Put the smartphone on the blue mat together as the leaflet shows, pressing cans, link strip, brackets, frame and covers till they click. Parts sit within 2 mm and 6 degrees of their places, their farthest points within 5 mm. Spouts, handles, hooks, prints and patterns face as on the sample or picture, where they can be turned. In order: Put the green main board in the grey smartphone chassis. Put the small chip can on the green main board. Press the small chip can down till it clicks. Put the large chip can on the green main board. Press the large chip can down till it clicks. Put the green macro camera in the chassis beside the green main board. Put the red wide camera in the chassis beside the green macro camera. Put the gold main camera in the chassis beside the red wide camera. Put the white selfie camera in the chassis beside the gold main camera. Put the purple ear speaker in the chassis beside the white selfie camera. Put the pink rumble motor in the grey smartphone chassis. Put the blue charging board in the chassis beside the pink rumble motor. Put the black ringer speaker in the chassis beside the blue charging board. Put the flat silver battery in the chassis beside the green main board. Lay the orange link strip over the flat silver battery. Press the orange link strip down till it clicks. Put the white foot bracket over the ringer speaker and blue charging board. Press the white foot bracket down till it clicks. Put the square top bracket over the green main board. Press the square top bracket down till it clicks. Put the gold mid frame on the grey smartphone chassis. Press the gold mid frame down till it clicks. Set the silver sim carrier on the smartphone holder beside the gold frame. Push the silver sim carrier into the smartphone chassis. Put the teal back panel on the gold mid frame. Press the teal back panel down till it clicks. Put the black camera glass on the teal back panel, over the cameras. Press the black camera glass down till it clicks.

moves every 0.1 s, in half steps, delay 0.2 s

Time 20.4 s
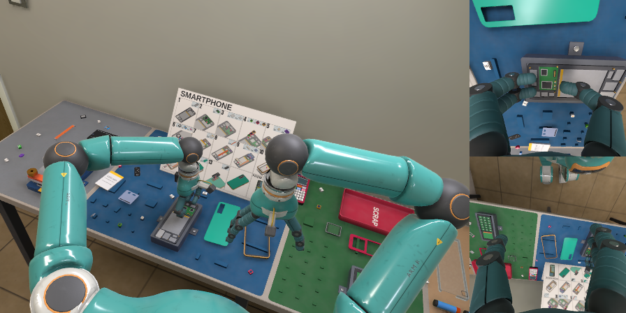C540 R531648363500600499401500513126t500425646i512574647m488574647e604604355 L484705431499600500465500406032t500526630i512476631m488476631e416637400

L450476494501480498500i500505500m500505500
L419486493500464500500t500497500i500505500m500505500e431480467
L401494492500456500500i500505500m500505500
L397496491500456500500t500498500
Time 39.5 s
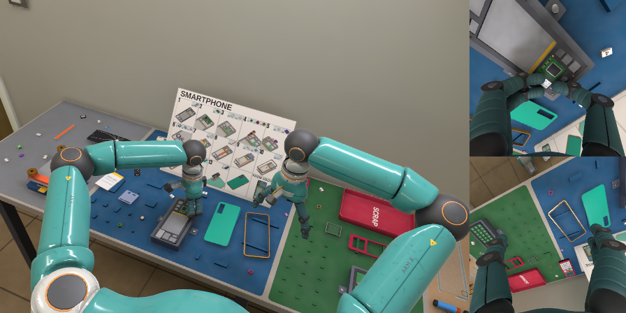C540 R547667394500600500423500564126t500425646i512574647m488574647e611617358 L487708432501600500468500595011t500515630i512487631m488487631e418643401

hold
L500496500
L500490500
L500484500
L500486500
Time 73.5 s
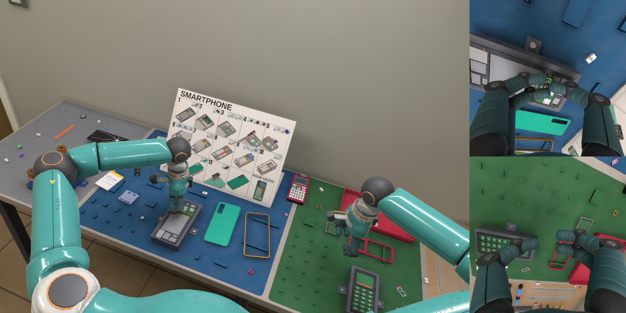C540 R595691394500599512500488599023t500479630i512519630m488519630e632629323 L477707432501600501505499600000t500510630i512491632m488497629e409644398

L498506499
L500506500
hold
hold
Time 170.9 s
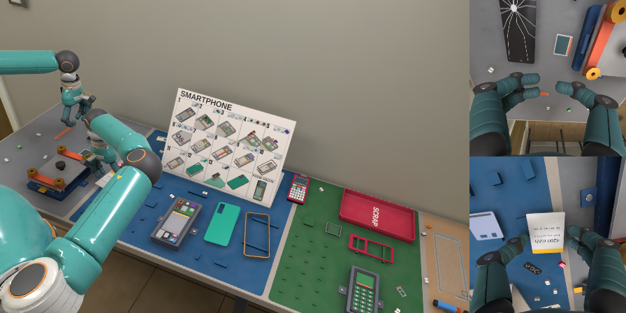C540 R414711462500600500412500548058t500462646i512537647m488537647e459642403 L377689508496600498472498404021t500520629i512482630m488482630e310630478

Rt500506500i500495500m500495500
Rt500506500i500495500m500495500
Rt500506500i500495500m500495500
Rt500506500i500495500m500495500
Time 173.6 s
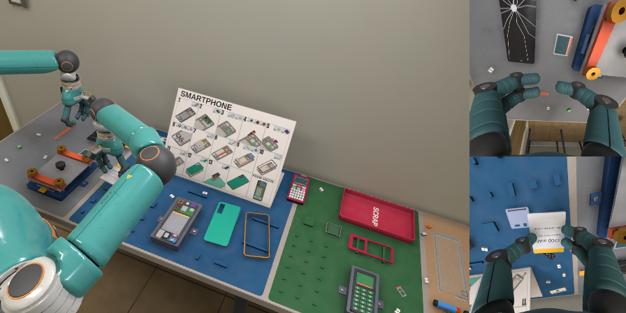C540 R427698452500600500411500545038t500474646i512529647m488529647e475632392 L377689508497600498472498404021t500520629i512482630m488482630e310630478

R582500441500494500500
R582498441498494499500
R583500439498494499500
R582500441500494500500e552496421
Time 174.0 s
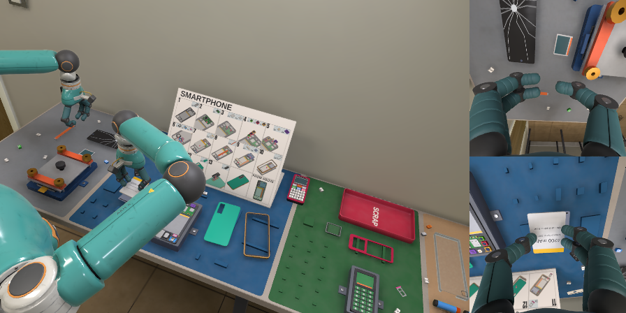C540 R445698439500600500409499541038t500474646i512529647m488529647e491631377 L377689508497600498472497404021t500520629i512482630m488482630e310630478

R582500441500494500500
R583500439498494499500
R579510444498494499500
R568520449500494500500
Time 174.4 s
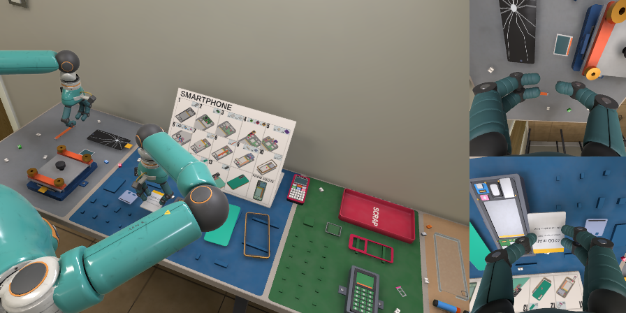C540 R466698424499600500407500536038t500474646i512529647m488529647e502632359 L377689508497600498472497404021t500520629i512482630m488482630e310630478

R541528468
R516530488498500499500e505506487
R503520499
hold
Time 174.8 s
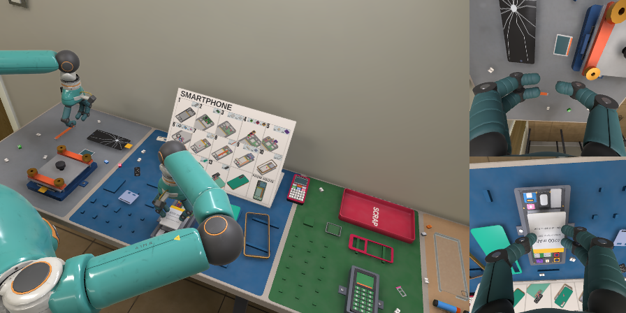C540 R476703417499600500406499533038t500474646i512529647m488529647e506634350 L377689507496600498472498404021t500520629i512482630m488482630e310630478

hold
hold
R502502501
R503504502502500501500
R503504499
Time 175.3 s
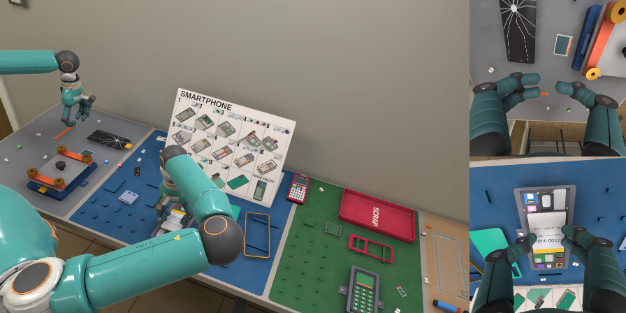C540 R476704417500600499406500534038t500474646i512529647m488529647e506634350 L377689508497600498472498404021t500520629i512482630m488482630e310630478

R501504498
R500506500
R499506502
hold
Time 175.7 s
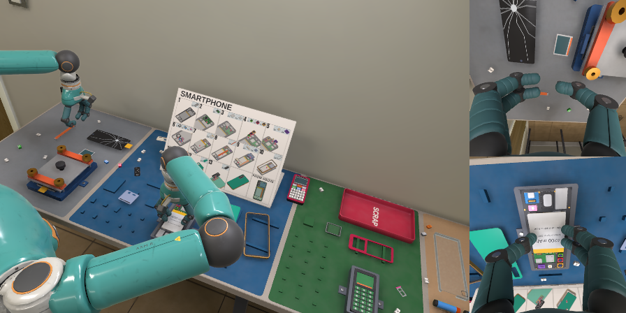C540 R476705417499600500406499534038t500474646i512529647m488529647e506635350 L377689508497600498472498404021t500520629i512482630m488482630e310630478

hold
R500502500
Rt500503499i500497499m500497499
Rt500495499i500503499m500503499
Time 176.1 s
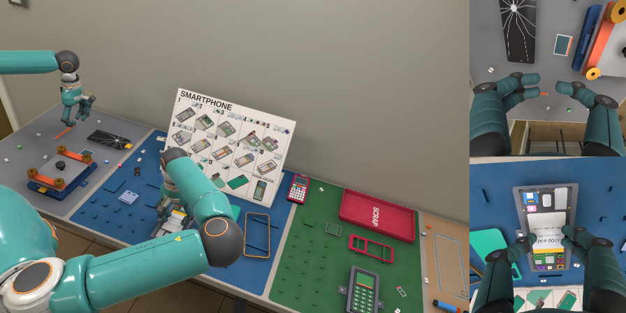C540 R476706417499600500406499534038t500474646i512529647m488529647e506635350 L377689508496600498472498404021t500520629i512482630m488482630e310630478

Rt500490499i500506499m500506499
Rt500489500i500507500m500507500
Rt500491500
Rt500496500
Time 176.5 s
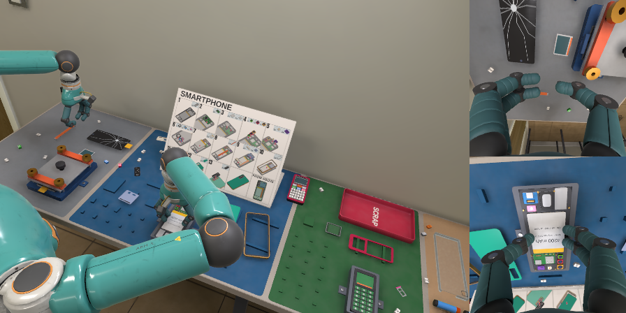C540 R476706417499600500406499534051t500466645i512533646m488533646e506635350 L377689508496600498472497404021t500520629i512482630m488482630e310630478

Rt500499500
Rt500501500
R500496500
R500490500
R500486500
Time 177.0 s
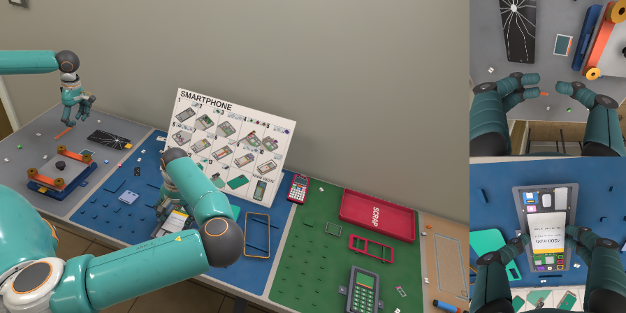C540 R476706417499600500406499534056t500463645i512536647m488536647e506635350 L377689508496600498472498404021t500520629i512482630m488482630e310630478

R500486500
R500490500
hold
hold
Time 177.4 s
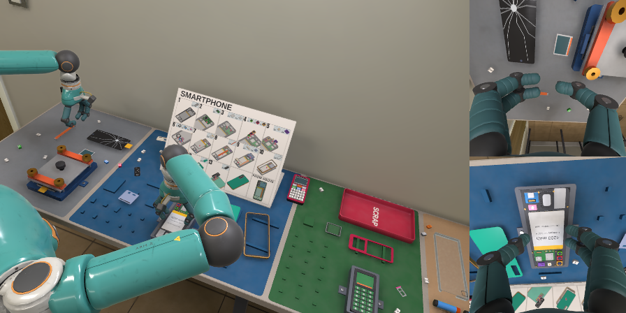C540 R476703417499600500406499534056t500463645i512536647m488536647e506634349 L377689508497600498472498404021t500520629i512482630m488482630e310630478

hold
R504484500500502500500 L493500505500488500500t500499500
R508466502500504500500 L485502510500470500500t500497499i500502500m500502500
R514444504500506500500 L471504518503448499500t500499500i500501500m500500501
R519428504500508500500 L460506525504428500500t500498499i500502499m500502499
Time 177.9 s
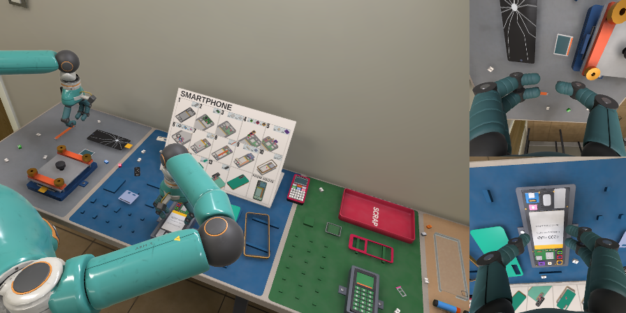C540 R477699417499600500406499535056t500463645i512536647m488536647e506633349 L375689509497600498482497402020t500519629i512482630m488482630e310630477

R516436504500506500500 L455508530505414499500t500498500i500503500m500503500
R511458504500504500500e494478499 L455508530504412498500t500499500i500501500m500501500
R505480503 L456508528503410499500t500498499i500502499m500502499
L457510526504410500500t500501500i500501500m500501500
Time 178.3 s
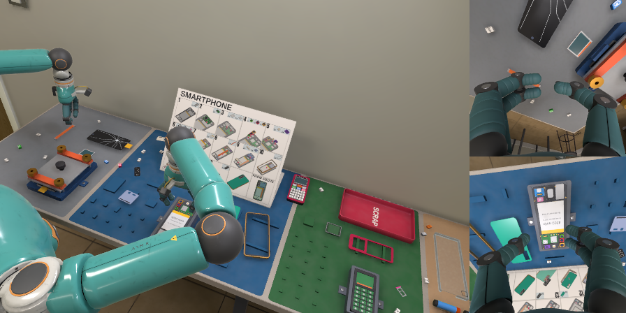C540 R480687418499600500408499539056t500463645i512536647m488536647e505627348 L367690514498600499534499406016t500517629i512484630m488484630e304631474

L463516525504410500500t500499500i500502500m500502500
L469524522504416500500t500500501i500500501m500500501
L472546516503446499500t500498500i500501500m500501500
R500500500 L476562514503476499500t500499500m500500501
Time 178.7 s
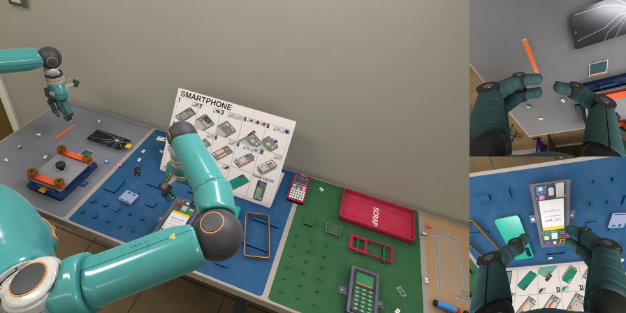C540 R481686418499600500408499540056t500463645i512536647m488536647e505627347 L358693520500600499586500449014t500516629i512485630m488486630e301631472

L486556508
L496538502500500500500
L500520500t500500501
hold
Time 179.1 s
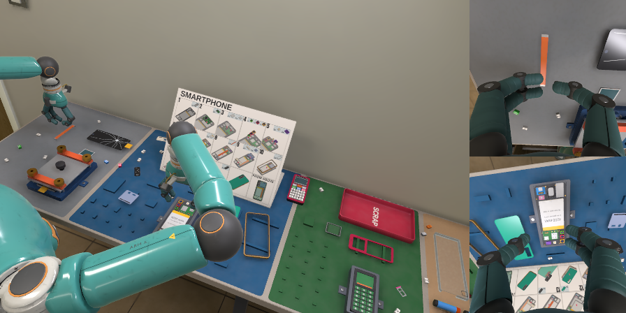C540 R481686418499600500408499540056t500463645i512536647m488536647e505627347 L354705522500600500594500465013t500515629i512486630m488485631e300633472

Lm500500499
Li500500501
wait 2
L498512508501500498500
L496524514502502497500
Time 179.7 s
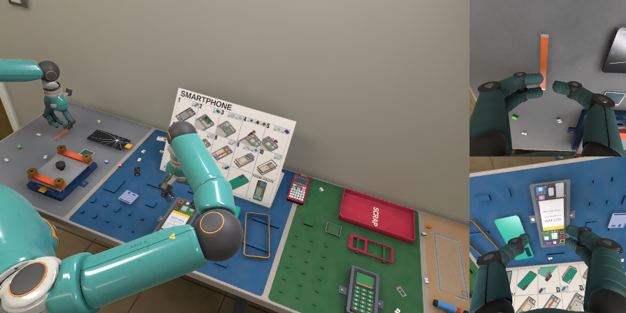C540 R481686418499600500408499540056t500463645i512536647m488536647e505627347 L354706522500600500594500465013t500515630i512486631m488486630e300633473

L496536516504502498500
L496542516504502498500
L497534510502502497500
L498522503
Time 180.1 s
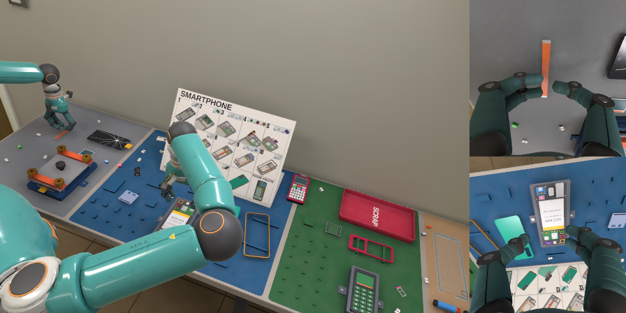C540 R481686418499600500408499540056t500463645i512536647m488536647e505627347 L354712525502600502593499464013t500515630i512486631m488486630e301634474

hold
hold
hold
L500500500t500495500i500505500m500504501
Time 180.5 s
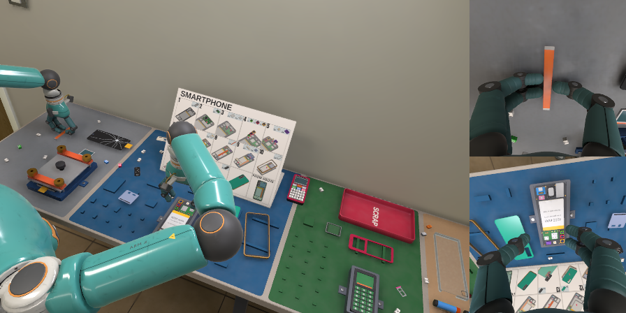C540 R481686418499600500408499540056t500463645i512536647m488536647e505627347 L353716526503600502593498463012t500515630i512486631m488486630e302634474

L500496500
Li500505500m500505500
Lt500496500i500506500m500506500
Lt500501500i500501500m500501500
L500500500t500499498i500502498m500501498
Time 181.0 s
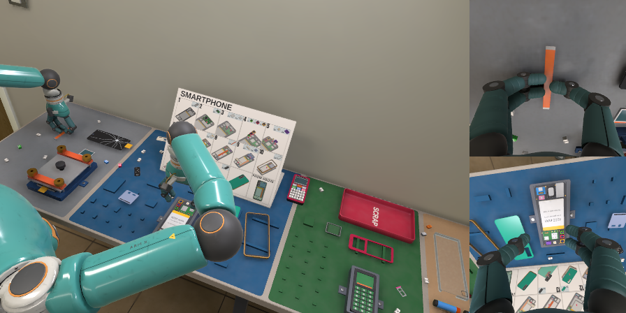C540 R481686418499600500408499540056t500463645i512536647m488536647e505627347 L353716526503600502593498463003t500511630i512491631m488490631e302634474

Lt500498497m500502498
L500500500i500502498
L500496500t500497499i500503499
L500492500t500497499
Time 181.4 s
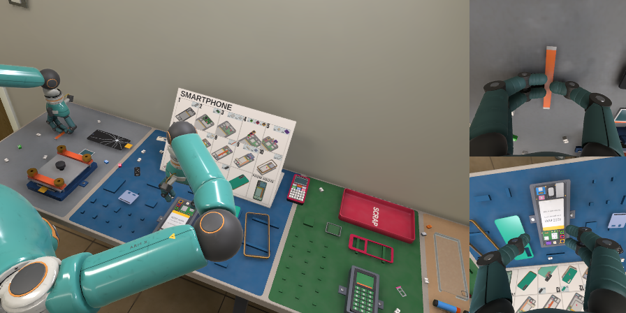C540 R481686418499600500408499540056t500463645i512536647m488536647e505627347 L353716526503600502593498463003t500511629i512491630m488491630e302634474

L500486500
L500484500
L500482500
L500482500
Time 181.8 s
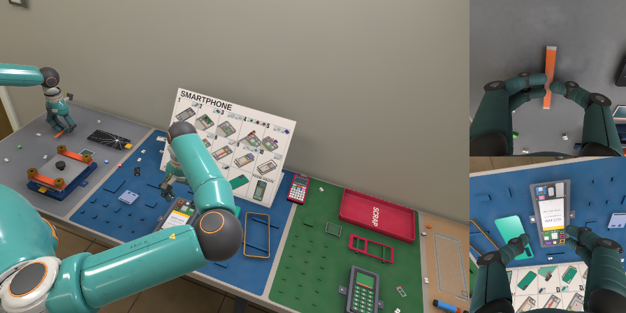C540 R481686418499600500408499540056t500463645i512536647m488536647e505627347 L353713526503600502593498463003t500511629i512491631m488491630e301634473

hold
hold
hold
L502484501
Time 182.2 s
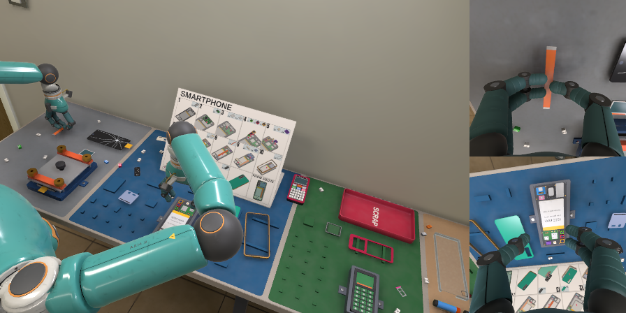C540 R481686418499600500408499540056t500463645i512536647m488536647e505627347 L353711526503600502593498463003t500511629i512491631m488491631e301633473

L502462501
L500436500
L500422500
L500430500
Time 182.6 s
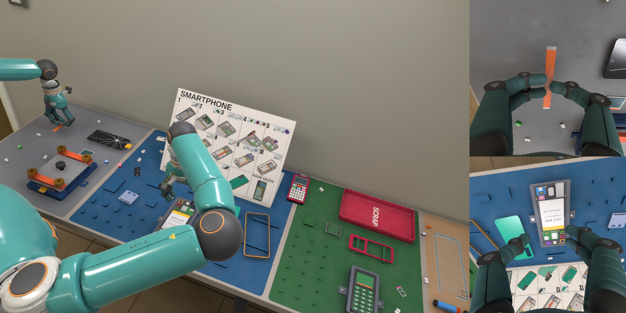C540 R481686418499600500408499540056t500463645i512536647m488536647e505627347 L354700526503600503593498463003t500511629i512491631m488491631e300632472

L500454500
L499478502
hold
hold
